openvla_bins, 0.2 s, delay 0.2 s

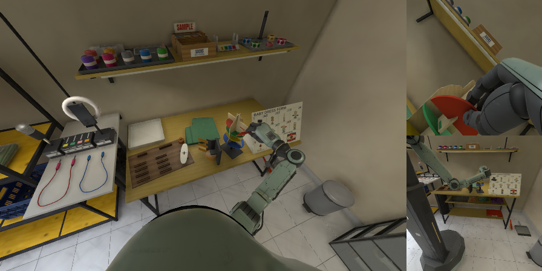R 275 -24 793, -26 -16 95, -49 -83 -27, 0, tips 22 47 148, 32 66 150, 6 63 149, -14 52 68. Base. Head -11 48. Camera 1663, 0 -67 -74

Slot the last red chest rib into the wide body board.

128 129 130 144 121 134 0 128 128 128 128 128 128 128 128 128 128 128 128 128 128 128 128 128
